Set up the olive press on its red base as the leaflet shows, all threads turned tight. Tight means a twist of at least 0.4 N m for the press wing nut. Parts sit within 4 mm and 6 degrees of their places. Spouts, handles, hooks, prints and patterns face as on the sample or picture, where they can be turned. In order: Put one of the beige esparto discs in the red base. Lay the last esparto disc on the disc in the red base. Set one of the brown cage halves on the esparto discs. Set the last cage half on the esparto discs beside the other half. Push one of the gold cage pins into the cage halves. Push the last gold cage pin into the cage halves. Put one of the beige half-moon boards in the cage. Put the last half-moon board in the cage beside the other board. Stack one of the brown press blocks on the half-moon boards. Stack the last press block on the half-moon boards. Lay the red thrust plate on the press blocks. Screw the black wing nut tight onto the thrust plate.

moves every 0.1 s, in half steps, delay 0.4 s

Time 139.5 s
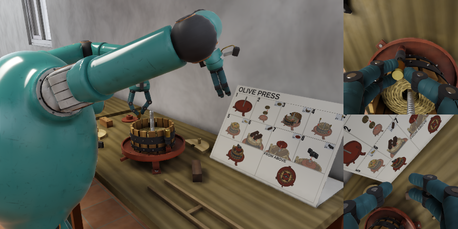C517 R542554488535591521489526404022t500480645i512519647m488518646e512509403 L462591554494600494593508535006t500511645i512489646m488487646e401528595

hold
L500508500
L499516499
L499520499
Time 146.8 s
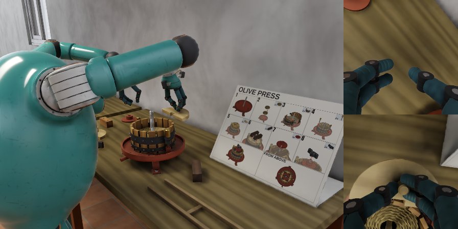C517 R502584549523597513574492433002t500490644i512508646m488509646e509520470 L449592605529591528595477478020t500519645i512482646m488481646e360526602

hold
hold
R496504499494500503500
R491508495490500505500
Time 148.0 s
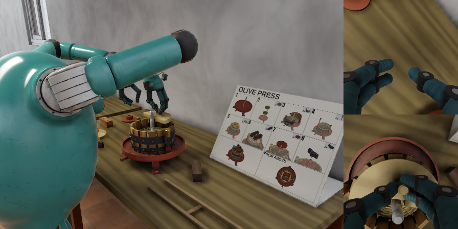C517 R485585540519598506578489438002t500490644i512508646m488509646e508518470 L449592605529591529595477478020t500519645i512482646m488481646e360526602

R500526500
R500522500
R500514500
hold
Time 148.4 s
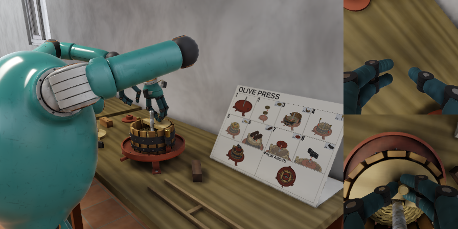C517 R485594539519598506578489438002t500490644i512508646m488509646e509523471 L449592605529591529595477478020t500519645i512482646m488481646e360526602

hold
Rt500511495i500492496m500490495 L487504499502508504500t500502500i500498500m500498500
Rt500504499i500497499m500497499 L472510498502516510500
Rt500499500i500501500m500501500 L458516499500524514500
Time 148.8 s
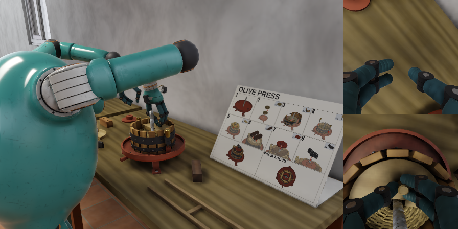C517 R485598539519598506578489438002t500490644i512508646m488509646e509525472 L449592605529591529595477478020t500519645i512482646m488481646e360526602

Rt500498500i500502500m500502500 L448520497501530520500
Rt500497500i500503500m500503500 L445522495501532520500
Rt500496500i500504500m500504500 L446522496501532520500
Rt500493500i500508500m500507500 L445522498499532518500
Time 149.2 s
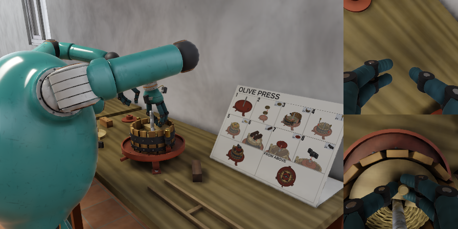C517 R485598539519598506578489438003t500489645i512508646m488510646e509525472 L446593605527592528594480473023t500521645i512481646m488480646e358526601

R499496499t500495500 L443520496499534518500
R496476499m500503500 L443520496499534518500
R493454499i500502500 L443522496496534519500
R494440497 L445522498496534519500
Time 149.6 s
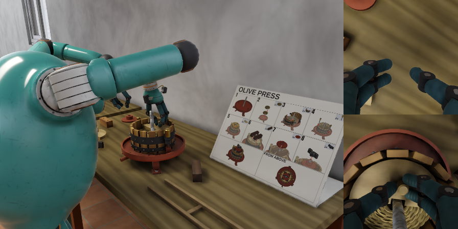C517 R485598539519598506578489438009t500486645i512511646m488513647e509525472 L435598604520595523587493451024t500521645i512480646m488480646e351525600

R504434496500504500500 L445522498496534516500
R535438480504514498500 L446520496496534516500
R562448463508524497500 L446520496495534517500
R576468445511530497500 L447522495493534516500
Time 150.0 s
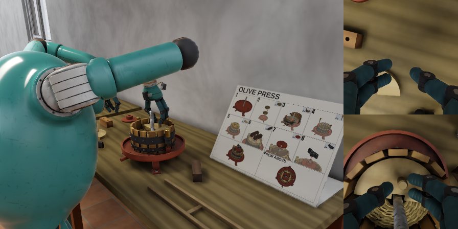C517 R484593539519598506578489438020t500481645i512518646m488518647e508522471 L422602603512598518572503431024t500521645i512480646m488480646e344523598

R577482438513532498500e530484413 L449520496495532514500
R574490435513534498500 L456516497495526511500
R573492434514534497500 L469510498496520507500
R573498434513534498500 L484506499
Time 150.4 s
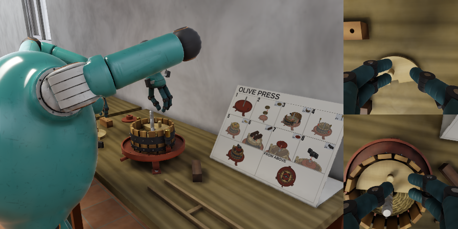C517 R490580535521598508571490431020t500481645i512518646m488518647e511515463 L410607603504599512551509415024t500521645i512480646m488480646e338522596

R573496434513534498500 L494502500499504501500
R573496434514532497500
R573494434516532498500
R573494434514532500500
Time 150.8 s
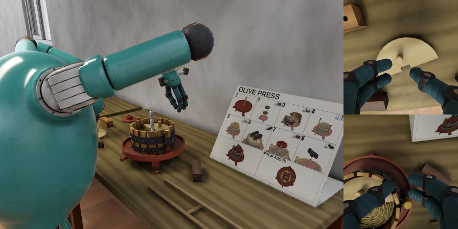C517 R507577521525596512552498415020t500481645i512518646m488518647e517513444 L401611602498600508533509406024t500521645i512480646m488480646e334521594

R573492434514532500500e489498418
R571492435517532499500e483496424
R569490438516530501500
R555492450511524500500
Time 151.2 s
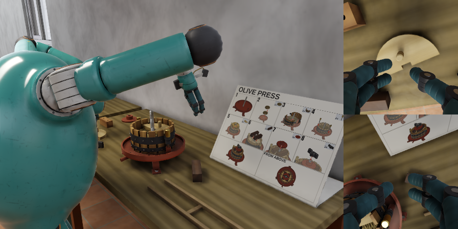C517 R523576507529594516530507405020t500481645i512518646m488518647e518514424 L400611602498600508531508405024t500521645i512480646m488480646e333521593

R540496466508518500500
R521498484
hold
hold
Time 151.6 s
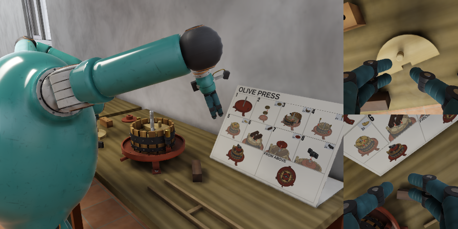C517 R538574493533592520507519402020t500481645i512518646m488518647e515514407 L400611602498600508531508405024t500521645i512480646m488480646e333521593

R500500500
L500504500
L501522501
L503542503
L502552504
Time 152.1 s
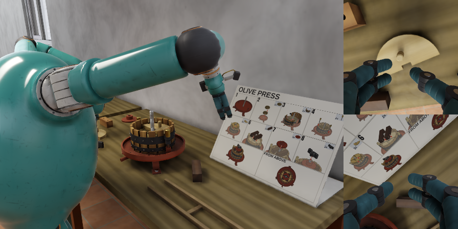C517 R543573488535591521499523403020t500481645i512518646m488518647e514515402 L400611602498600508531508405024t500521645i512480646m488480646e333521593

L502552504501502501500e523516513
L502544504e520514511
L500534503
L500518503
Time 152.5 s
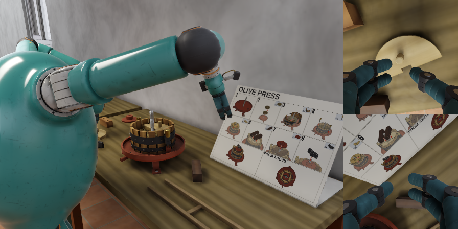C517 R543573488535591521499523403020t500481645i512518646m488518647e514515402 L400615602497600508531508405024t500521645i512480646m488480646e335523595

L497510500
hold
hold
Lt500496500i500504500m500504500
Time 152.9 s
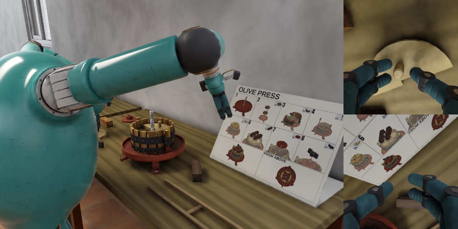C517 R544572488535591521499523403020t500481645i512518646m488518647e514514402 L401625603497600508530509405024t500521645i512480646m488480646e339527597

Lt500495500m500505500
Lt500495500i500504500
Lt500495500i500505500m500505500
Lt500495500m500505500
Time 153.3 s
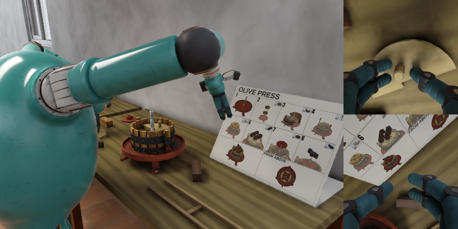C517 R543573488535591521499523403020t500481645i512518646m488518647e514514402 L400626603497600508530509405023t500521645i512481646m488480646e339527597

Lt500495500i500505500m500505500
Lt500495500i500505500m500505500
Lt500497500i500505500m500505500
Lt500497498i500502499m500503499
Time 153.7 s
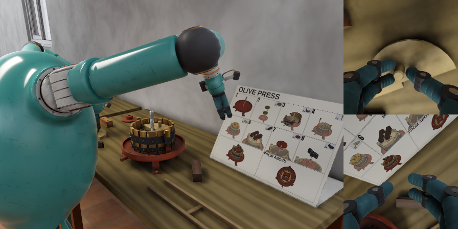C517 R543573488535591521499523403020t500481645i512518646m488518647e514514402 L400626603497600508530509405012t500515645i512486646m488485647e339527597

Lt500490495i500506497m500507497
Lt500484492i500511495m500511495
Lt500483491i500512494m500512494
L500496500t500484492i500513494
L501474499499498499500t500485493
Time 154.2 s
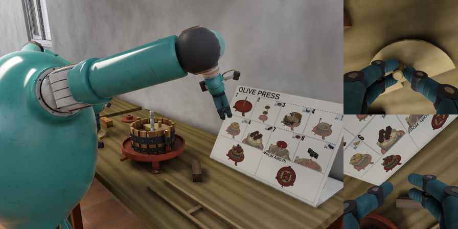C517 R543573488535591521499523403020t500481645i512518646m488518647e514514402 L400626603497600508530509405006t500512646i512489647m488489647e339527597

L503450500499492499500m500510496
L504446498500480497500
L505454494500470497500
L507462493500464497500
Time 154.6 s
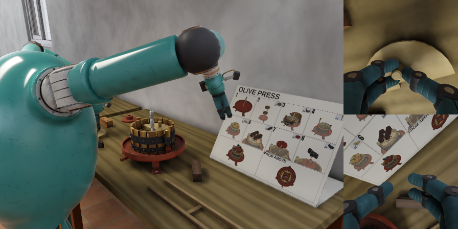C517 R543573488535591521499523403020t500481645i512518646m488518647e514514402 L400626603497600508530509405001t500509644i512489646m488492646e339527597

L507468493497462497500
L508470491497460497500
L511470488500462497500
L514470485500462497500
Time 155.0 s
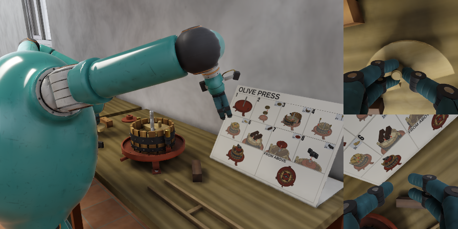C517 R543573488535591521499523403020t500481645i512518646m488518647e514514402 L401615602498600508543508410001t500509644i512489646m488492646e336523595

L514472483497462497500
L516472480497462497500
L518472478497462497500
L520474472497462497500
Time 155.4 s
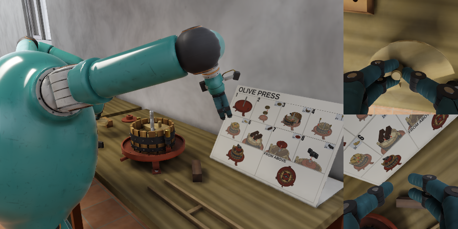C517 R543573488535591521499523403020t500481645i512518646m488518647e514514402 L403609600498600506567506426001t500509645i512489646m488492646e335521594

L523474470499462499500
L524474465499462499500
L526474464499462499500
L530476459499462499500
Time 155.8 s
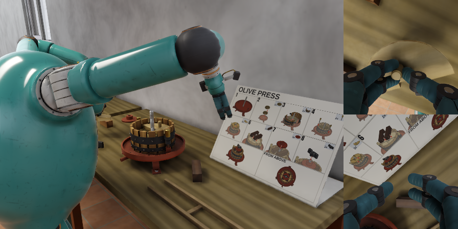C517 R543573488535591521499522403020t500481645i512518646m488518647e514514402 L406603596498600504585503448001t500509645i512489646m488492646e336520594

L531476455499462499500e534492510
L535476451496462499500e539494511
L538478445496462499500e546500513
L540480439497460500500i500514494
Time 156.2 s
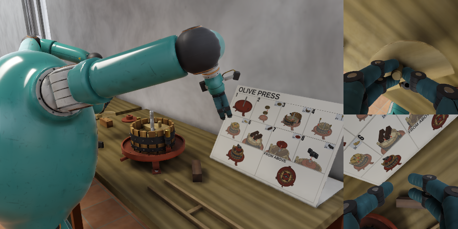C517 R543573488535591521499522403020t500481645i512518646m488518647e514514402 L411597589499600503597502474001t500509645i512489646m488492646e340520596

L545480435499460499500
L549482431499462499500
L550482426497462500500
L554484422497460500500e593494503
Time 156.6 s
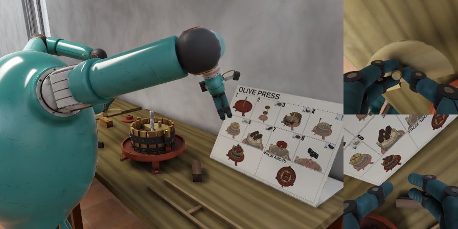C517 R543573488535591521499522403020t500481645i512518646m488518647e514515402 L419592578499600501600501502001t500509645i512489646m488492646e348520598

L554484422497460500500
L554486425497462500500
L551486428497462500500
L547488435497460500500
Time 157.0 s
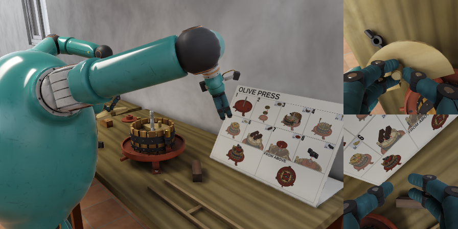C517 R544573488535591521499522403020t500481645i512518646m488518647e514514402 L430587561499600499594501534001t500509645i512489646m488492646e370520601

L545490441497460500500
L542492446497462500500
L539492452497462500500e557488474
L540492458497460500500e549486474
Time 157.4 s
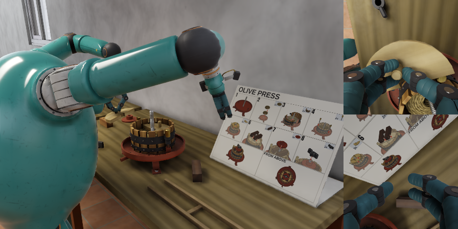C517 R543573488535591521499522403020t500481645i512518646m488518647e514515402 L441584545499600498580502559001t500509645i512489646m488492646e390519598

L537494463497462500500
L533496468497462500500
L530498471497462500500
L528498476497462500500
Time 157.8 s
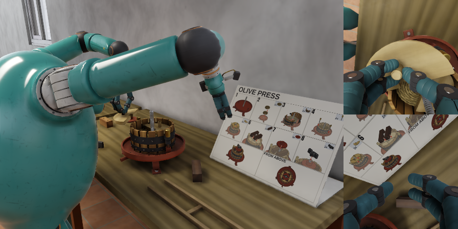C517 R544573488535591521499522403020t500481645i512518646m488518647e514515402 L449583535500600496563503578001t500509645i512489646m488492646e400517594

L528498482496462502500
L525498488496462502500
L522500491499462501500
L521502495499462501500
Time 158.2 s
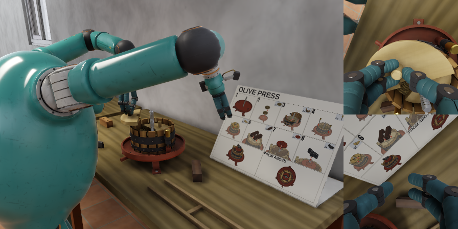C517 R543573488535591521499522403020t500481645i512518646m488518647e514515402 L457582528500600495538505592001t500509645i512489646m488492646e409516588

L518502498497464503500
L513502501496472502500
L509500503497480500500
L504500501500488500500t500486493i500515493m500509496
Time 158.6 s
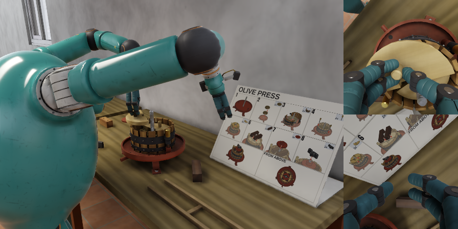C517 R543573488535591521499522403020t500481645i512518646m488518647e514515402 L462582524501600493510507599001t500509645i512489646m488492646e413515585

hold
hold
hold
L506504505499496501500
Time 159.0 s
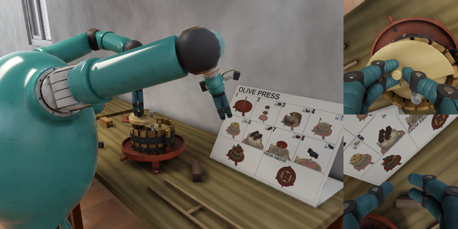C517 R544573488535591521499523403020t500481645i512518646m488518647e514515402 L465582524501600491488509599001t500509645i512489646m488492646e414516585

L510510512496490502500
L512516514496490502500
L512516514497490500500
L512518511
